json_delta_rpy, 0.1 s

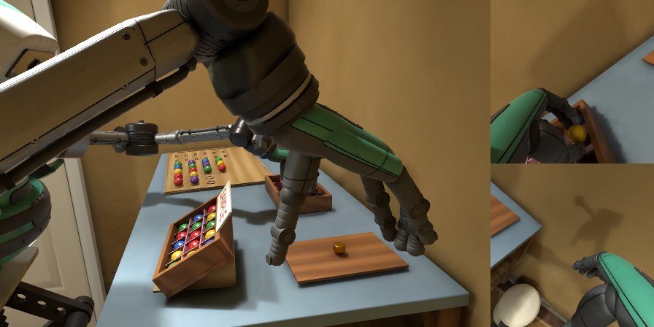R 520 -377 216, 0 0 -100, 100 0 0, 96, tips 15 -12 123, 21 106 124, 4 106 125, -13 107 122, -28 104 102. L 703 154 55, 23 -2 -97, -97 9 -23, 24, tips 14 -26 125, 24 -65 126, 6 -66 126, -10 -42 57, -22 -42 52. Base. Camera 379 -637 377, 21 94 -28, 97 -23 -5

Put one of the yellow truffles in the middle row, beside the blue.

{"left": {"position": {"x": 0.1, "y": 0.0, "z": 0.8}, "grip": 0.30, "thumb": {"thumb_x": -0.1, "thumb_y": 1.5, "thumb_z": 0.1}, "index": {"index_x": 0.0, "index_y": -1.1, "index_z": 0.1}, "middle": {"middle_x": 0.0, "middle_y": -1.0, "middle_z": 0.1}}}
